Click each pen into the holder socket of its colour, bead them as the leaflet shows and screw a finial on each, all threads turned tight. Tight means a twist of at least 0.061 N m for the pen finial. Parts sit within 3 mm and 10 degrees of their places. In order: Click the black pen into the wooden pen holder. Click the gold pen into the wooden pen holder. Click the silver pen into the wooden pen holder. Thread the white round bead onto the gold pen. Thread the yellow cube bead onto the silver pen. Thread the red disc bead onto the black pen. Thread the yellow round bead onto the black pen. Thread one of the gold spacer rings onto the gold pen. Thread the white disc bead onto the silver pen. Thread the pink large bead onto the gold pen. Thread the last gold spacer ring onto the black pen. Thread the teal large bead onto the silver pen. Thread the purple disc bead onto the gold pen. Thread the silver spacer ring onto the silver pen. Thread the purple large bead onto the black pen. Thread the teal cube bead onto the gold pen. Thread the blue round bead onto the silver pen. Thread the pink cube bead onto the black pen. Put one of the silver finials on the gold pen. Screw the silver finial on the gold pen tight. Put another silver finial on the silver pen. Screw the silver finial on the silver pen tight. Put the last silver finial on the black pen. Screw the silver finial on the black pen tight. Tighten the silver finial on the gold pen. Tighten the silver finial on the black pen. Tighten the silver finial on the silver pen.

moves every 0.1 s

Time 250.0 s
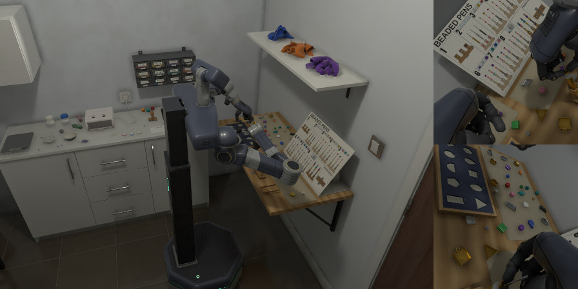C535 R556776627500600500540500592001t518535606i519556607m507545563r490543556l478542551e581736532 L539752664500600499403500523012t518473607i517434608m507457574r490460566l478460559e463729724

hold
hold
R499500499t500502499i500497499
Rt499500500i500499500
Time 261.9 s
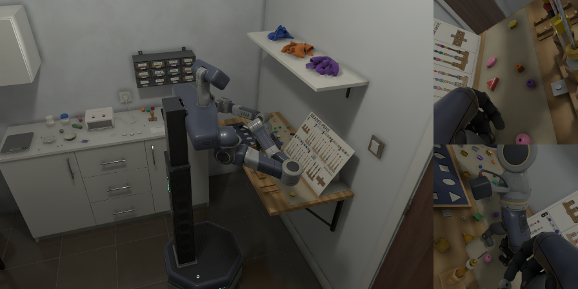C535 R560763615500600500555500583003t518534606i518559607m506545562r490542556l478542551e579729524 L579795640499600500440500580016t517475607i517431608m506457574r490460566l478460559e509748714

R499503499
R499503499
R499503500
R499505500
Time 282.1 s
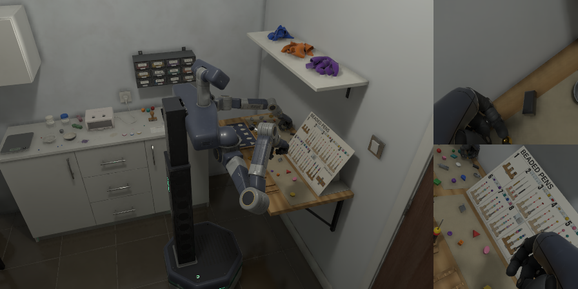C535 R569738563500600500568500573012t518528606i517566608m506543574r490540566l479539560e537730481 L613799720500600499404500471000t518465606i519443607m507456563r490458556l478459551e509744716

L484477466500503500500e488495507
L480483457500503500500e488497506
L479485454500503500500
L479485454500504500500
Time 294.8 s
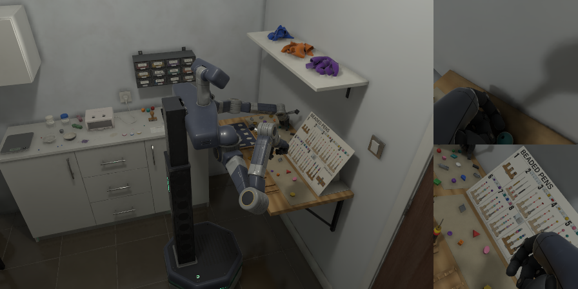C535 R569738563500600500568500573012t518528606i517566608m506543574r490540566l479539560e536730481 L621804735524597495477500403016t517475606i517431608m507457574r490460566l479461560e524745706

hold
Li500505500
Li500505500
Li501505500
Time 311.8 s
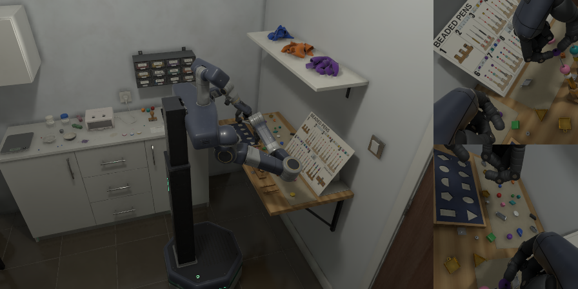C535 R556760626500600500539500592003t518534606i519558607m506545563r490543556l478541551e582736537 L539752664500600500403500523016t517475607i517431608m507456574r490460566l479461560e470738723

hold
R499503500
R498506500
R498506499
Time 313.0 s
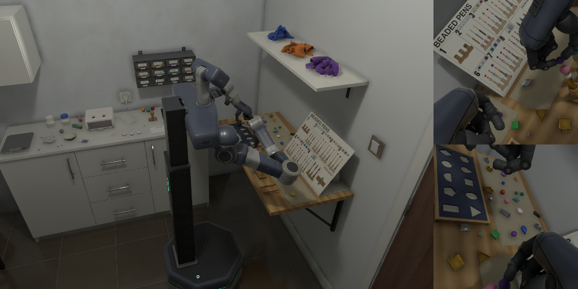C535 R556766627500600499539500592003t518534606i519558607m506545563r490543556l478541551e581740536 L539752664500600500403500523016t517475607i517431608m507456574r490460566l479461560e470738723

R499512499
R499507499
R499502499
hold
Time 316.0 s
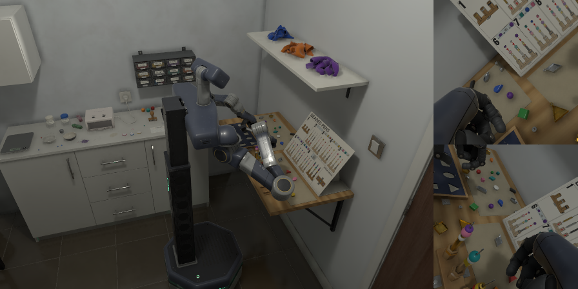C535 R562757597500600501554500584013t517527606i518566608m506543574r490540566l479539559e569740510 L548768666500600499402500481011t517471607i518435608m506457575r491460566l479461560e477741723

R509492449500509500500e456513455 L510520502501482500500
R509493449499509500500e453514461 L510519502501483500500
R509493449499508501500e450515468 L510519502500483500500t500500499
R508493453500507501500e453514476 L510520503500483500500
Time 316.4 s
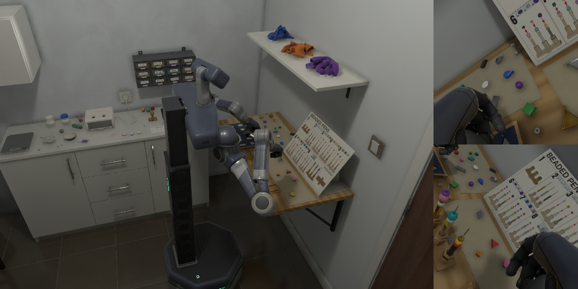C535 R566753575500600501564500577013t517527606i518566608m506543574r490540566l479539559e549746492 L553777667500600499410500456011t517471607i518435607m506457575r490460566l478461560e488745721

R507494459500506500500e460512484 L511521503501483500500
R506496469499504500500e472509491 L512522503501483500500
R504497479499503500500e482505495 L512522503500483500500
R501498489 L509524502500484499500
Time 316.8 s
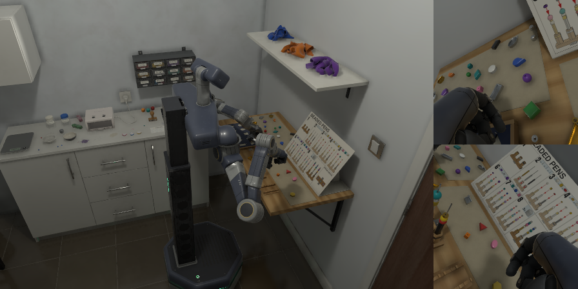C535 R569752563500600500569500572013t517527606i518566608m506543574r490540566l479539559e535751487 L558788668500600500425500434011t517471606i518435607m506457575r490460566l478461560e497751717

L506524501500487499500
L503521501500493500500
L501517501e499503498
L500510501
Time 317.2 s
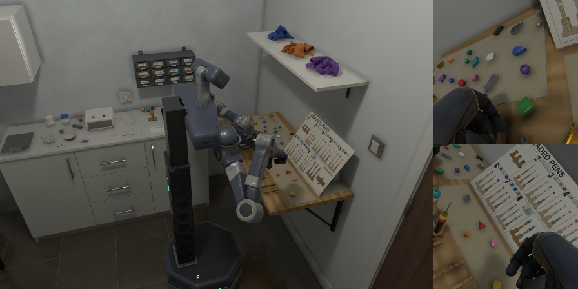C535 R569752563500600500569500573013t517527606i518566608m506543574r490540566l479539559e534751487 L560796669500600500431500427011t517471606i518435607m506457575r490460566l478461560e499755714

hold
hold
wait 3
R499500501 L499499501
hold
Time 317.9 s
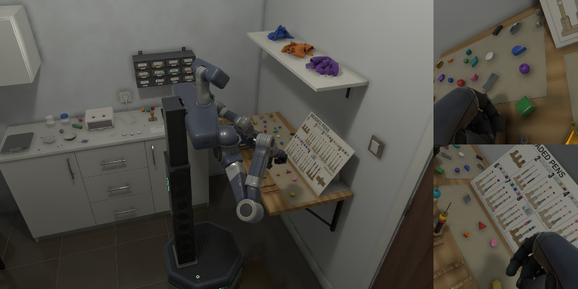C535 R569752563500600500569500573013t517527606i518566608m506543574r490540566l479539559e534751487 L560796669500600500431500427011t517471606i518435607m506457575r490460566l478461560e498755714

hold
hold
L500502499
L501505499
L502508498
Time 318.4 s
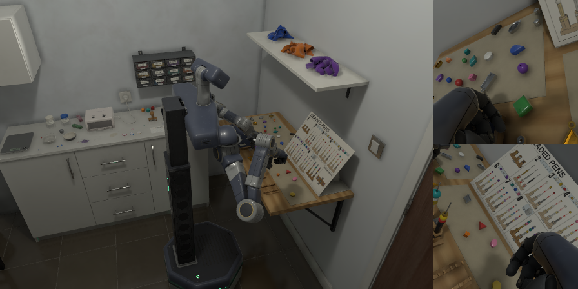C535 R569752563500600500569500573013t517527606i518566608m506543574r490540566l479539559e534751487 L561798669500600500431500427011t517471606i518435607m506457575r490460566l478461560e498756714

L503511498
L503513498500499500500
L502512499
L500510499
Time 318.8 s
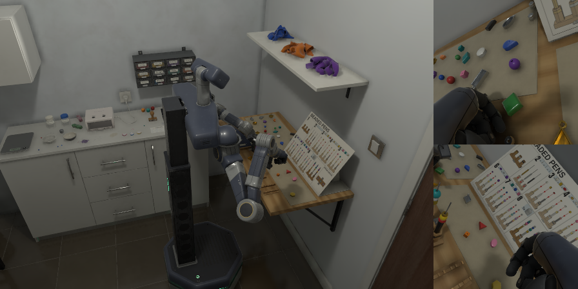C535 R569752563500600500569500573013t517527606i518566608m506543574r490540566l479539559e534751487 L562803668500600500432500427011t517471606i518435607m506457575r490460566l478461560e499758712

L499507500
L499503500
L499501500i500500501
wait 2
Lt500495501i500504501
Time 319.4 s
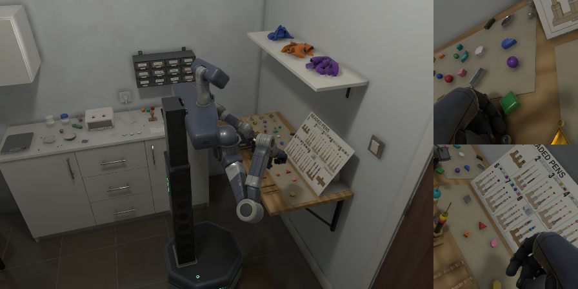C535 R569752563500600500569500573013t517527606i518566608m506543574r490540566l479539559e534751487 L562805668500600500432500427010t517471606i518435607m506457575r490460566l478461560e498758712

hold
Lt500496500
Lt500498500i500505501
hold
Lt500499500i500505500
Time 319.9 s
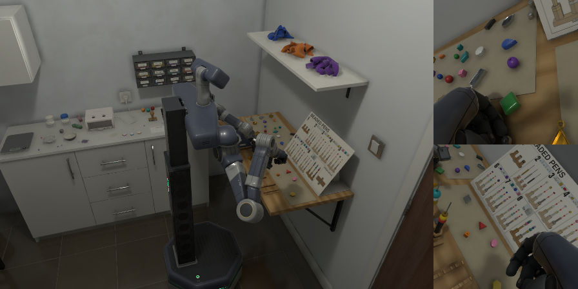C535 R569752563500600500569500573013t517527606i518566608m506543574r490540566l479539559e534751487 L562804668500600500432500427002t517466606i518441608m506457575r490460566l478461560e498758712

Lt500498500i500505500
Lt500497500
Lt500501500i500501500
Lt501499498i501502498m500500498r500500499l501500498
L498502500t501496497i501504497m500500497r500500497
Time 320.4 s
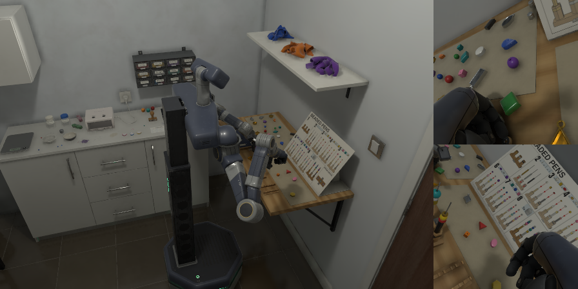C535 R569752563500600500569500573013t517527606i518566608m506543574r490540566l479539559e534751487 L562804668500600500432500427001t517466606i519443607m506457574r490460566l479461560e498758712

Lm500500497l501500497
Li500504499m500500497r500500497
Lm500500497r500500497l501500497
Lm500500497
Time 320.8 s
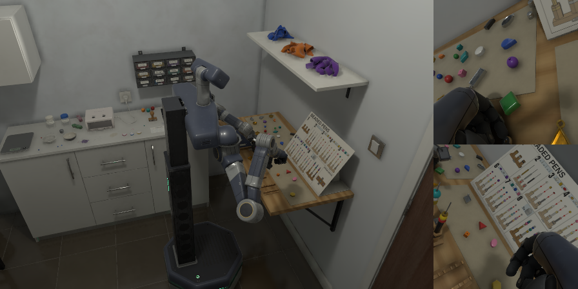C535 R569752563500600500569500573013t517527606i518566608m506543574r490540566l479539559e534751487 L562805668500600500432500427000t518465606i519444607m507456570r490460562l479461556e498758712

Lt500495498i501505498m500500497r500500497l500500498
Lm500500497r500499497l500500498
hold
Lm500500497r500499498l500499498
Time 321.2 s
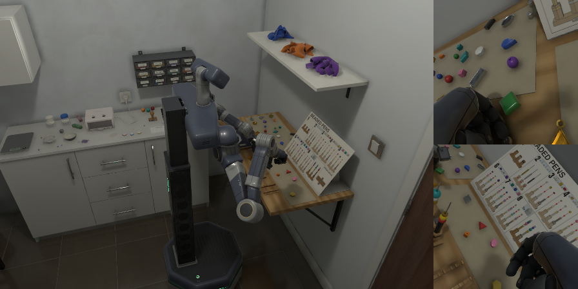C535 R569752563500600500569500573013t517527606i518566608m506543574r490540566l479539559e534751487 L562805668500600500432500427000t518465606i519444607m507456567r490460559l479460554e498758712

hold
hold
Lm500499498r500499499l500499498
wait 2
L498494500r500499499l500499500
L498485499500501500500e506493502
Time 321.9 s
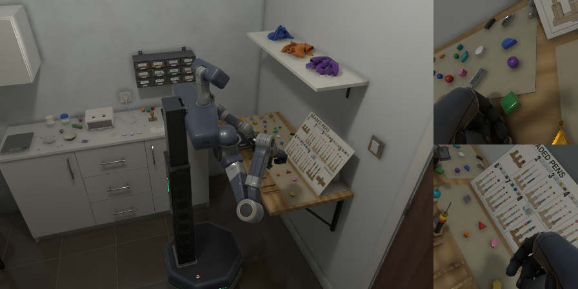C535 R569752563500600500569500573013t517527606i518566608m506543574r490540566l479539559e534751487 L562804668500600500432500427001t517465606i519444607m507455563r490458557l478459551e498758712

L499475495500502500500e512490502
L499467489500504500500
L498462482500507500500
L497460475500509500500e532481496
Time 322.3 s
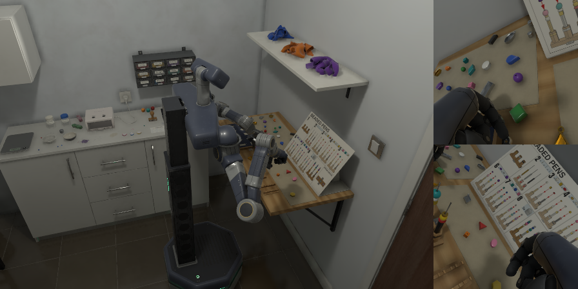C535 R569752563500600500569500573013t517527606i518566608m506543574r490540566l479539559e534751487 L562790663500600500427500431001t517465606i519444607m507455563r490458556l478458551e505755712

L497460473500510500500e540462498
L497460472500511500500e540451499
L497460471500512500500e537446495
L497461470500512500500e533443490
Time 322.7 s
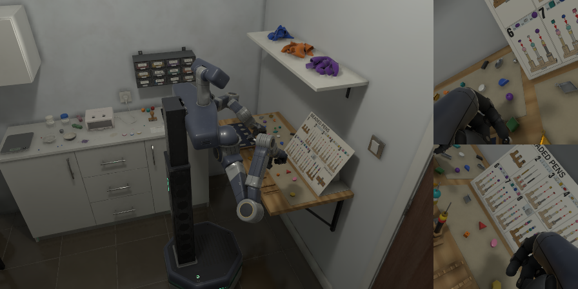C535 R569752563500600500569500573013t517527606i518566608m506543574r490540566l479539559e534751487 L561773651501600500417501444001t517465606i519444607m507455563r490458556l478458551e522735711

L496466465500512501500e531442485
L496472461500512501500e528443477
L496480457499511500500e525447470
L496488454499510500500e523452465
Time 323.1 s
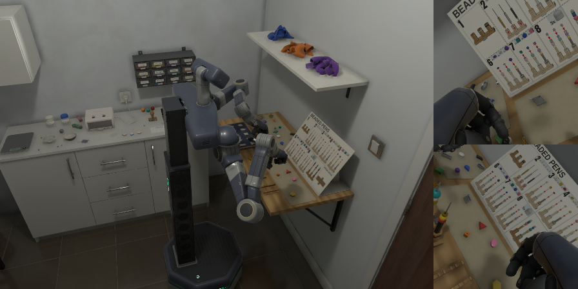C535 R569752563500600500569500573013t517527606i518566608m506543574r490540566l479539559e534751487 L560760634500600501408501460001t517465606i519444607m507455563r490458556l478458551e535710701

L496495457499509500500e519463463
L496499463499507500500e517483467
L497503474500505500500
L498505486
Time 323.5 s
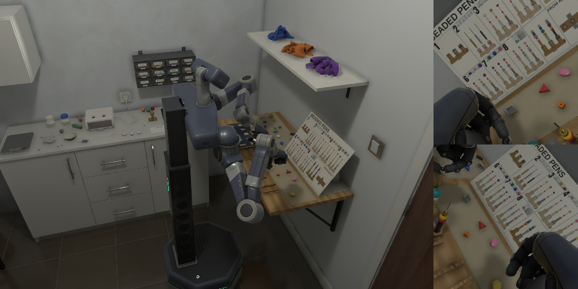C535 R569752563500600500569500573013t517527606i518566608m506543574r490540566l479539559e534751487 L559760617500600501405501470001t517465606i519444607m507455563r490458556l478458551e544700686

L498503495499501500500
L498501499
hold
hold
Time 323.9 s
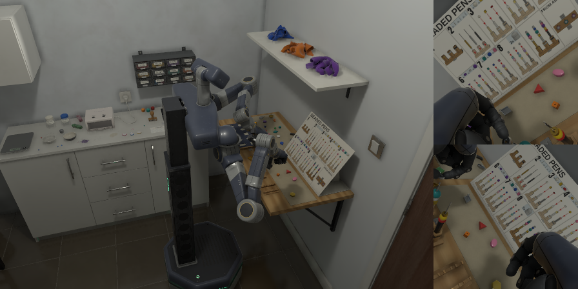C535 R569752563500600500569500573013t517527606i518566608m506543574r490540566l479539559e534751487 L558761616500600500404500471001t517465606i519444607m507455563r490458556l478458551e545701685

L500500501
L501501502
L501503502
L500503501
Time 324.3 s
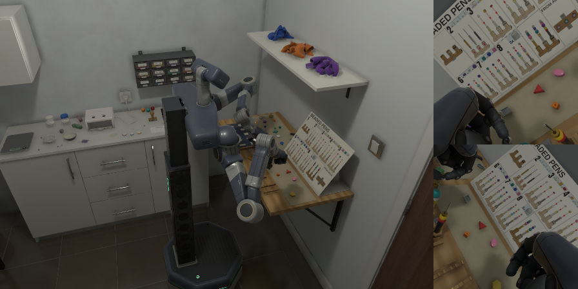C535 R569752563500600500569500573013t517527606i518566608m506543574r490540566l479539559e534751487 L559762616500600500404500471001t517465606i519444607m507455563r490458556l478458551e544702685

L499504501
L498505501
L498504500
L499503500
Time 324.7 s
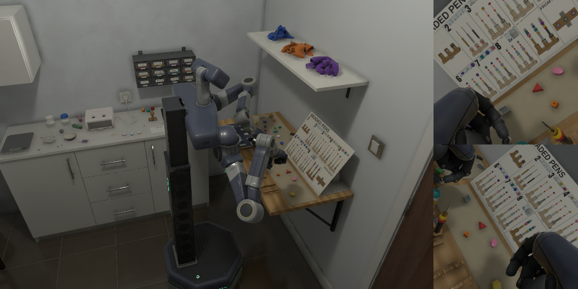C535 R569752563500600500569500573013t517527606i518566608m506543574r490540566l479539559e534751487 L559763616500600500404500471001t517465606i519444607m507455563r490458556l478458551e545703685

L499503501
L498504501
L498505501
L499506500
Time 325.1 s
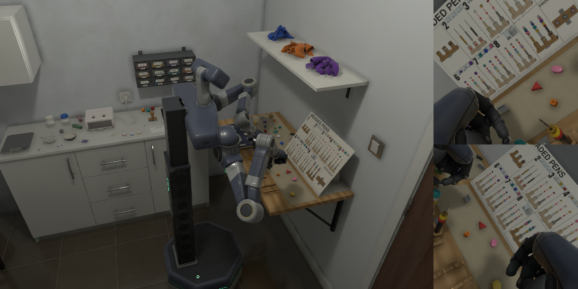C535 R569752563500600500569500573013t517527606i518566608m506543574r490540566l479539559e534751487 L559766616500600500404500471001t517465606i519444607m507455563r490458556l478458551e545704685

L499508500
L499509500
L499507501
L499504501e500499500
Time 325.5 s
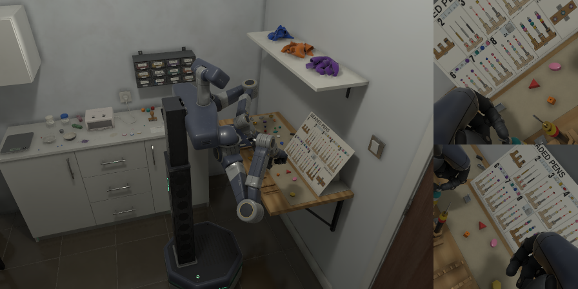C535 R569752563500600500569500573013t517527606i518566608m506543574r490540566l479539559e534751487 L559769616500600500404500471001t517465606i519444607m507455563r490458556l478458551e546706684

hold
hold
Lt501496499r499499499
hold
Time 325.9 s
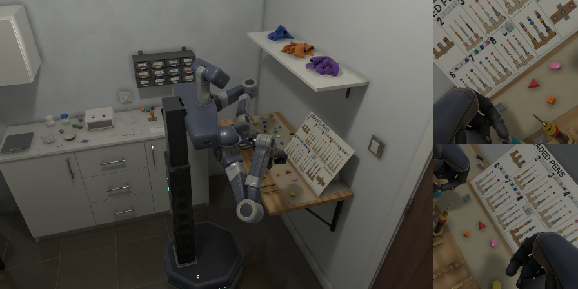C535 R569752563500600500569500573013t517527606i518566608m506543574r490540566l479539559e534751487 L559769616500600500404500471001t517465606i519444607m507455563r490457556l478458551e546705684

Lt501497499i501504498
Lt500499499i500501499r501500500
Lt500501500i500499500
Lt500502500i500497500r501501500
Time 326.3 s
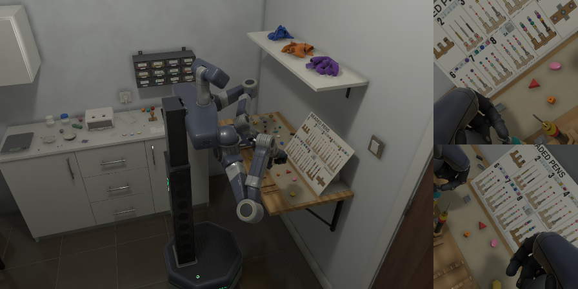C535 R569752563500600500569500573013t517527606i518566608m506543574r490540566l479539559e534751487 L559769616500600500404500471002t518466606i519443607m507455563r491457556l478458551e546705684

Lt500504500i500496500
Lt499505500i499495500
Lt500503500i499494500m500501505r499501502l501502503
Lm500500506r499502506l500501503
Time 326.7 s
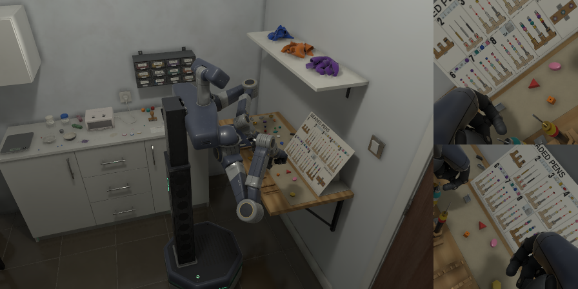C535 R569752563500600500569500573013t517527606i518566608m506543574r490540566l479539559e534751487 L559769616500600500404500471009t517471606i518437607m507456566r490459557l478459552e546705684

Lm500500506l500501504
Lm500500506l500501502
Lm500501505r500500502l501502504
Lr500500502l501501504
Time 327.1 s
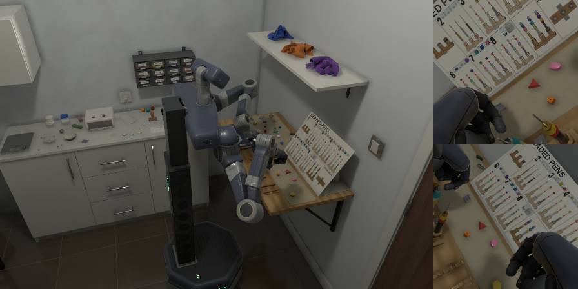C535 R569752563500600500569500573013t517527606i518566608m506543574r490540566l479539559e534751487 L559769616500600500404500471009t518470606i518435607m507457573r490460562l478461557e546705684

Lr500500502
L498498501t499505500i499496500r500500502
L498492501r500500502
L499486502r500500502l500500501
